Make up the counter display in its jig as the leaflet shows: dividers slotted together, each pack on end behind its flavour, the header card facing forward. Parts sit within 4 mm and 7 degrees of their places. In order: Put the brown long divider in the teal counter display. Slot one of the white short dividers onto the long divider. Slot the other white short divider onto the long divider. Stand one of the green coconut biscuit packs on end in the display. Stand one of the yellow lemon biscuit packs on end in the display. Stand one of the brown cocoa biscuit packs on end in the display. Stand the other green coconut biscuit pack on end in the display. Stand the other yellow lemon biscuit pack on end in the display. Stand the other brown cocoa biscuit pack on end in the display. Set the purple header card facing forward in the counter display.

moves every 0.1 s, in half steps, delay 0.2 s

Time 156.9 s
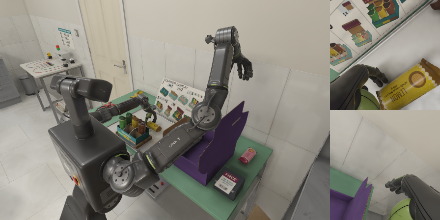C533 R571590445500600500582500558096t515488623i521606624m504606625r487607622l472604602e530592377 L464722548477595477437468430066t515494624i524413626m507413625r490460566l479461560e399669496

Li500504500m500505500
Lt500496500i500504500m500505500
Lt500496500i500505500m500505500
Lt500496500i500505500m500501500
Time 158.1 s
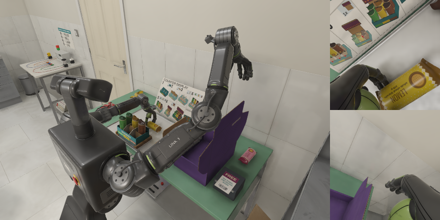C533 R571590445500600500582500558096t515488623i521606624m504606625r487607622l472604602e530592377 L464722548477595477437468430049t515486624i524422625m506422625r490460563l479461557e399668496

L496434495498508494500r500500497l500500498
L488418489496518489500
L480406486492528482500m499515496r500499497l500499498
L473400482492536475500
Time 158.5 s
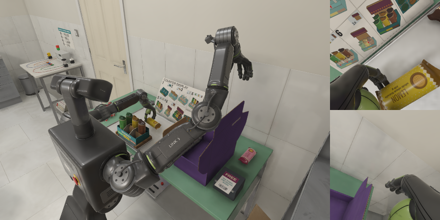C533 R571590445500600500582500558096t515488623i521606624m504606625r487607622l472604602e530592377 L463709547480595477431470434049t515486624i524422625m507422625r491460559l479460554e395665498

L471398478492542469500
L468404475494546464500r499499498l500499498e449482505
L467408471499546460500
L466416469504544456500
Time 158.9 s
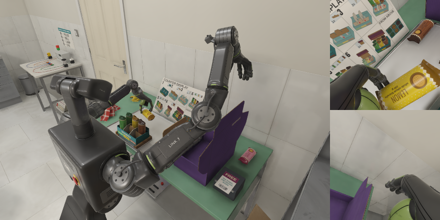C533 R571590445500600500582500558096t515488623i521606624m504606625r487607622l472604602e530592377 L459690544491597476412481456049t515486624i524422625m506422625r491459558l479459552e387662500

L468424467508540455500t503470493r500498499
L467434465514536455500
L466442463520534453500
L468452462524530454500
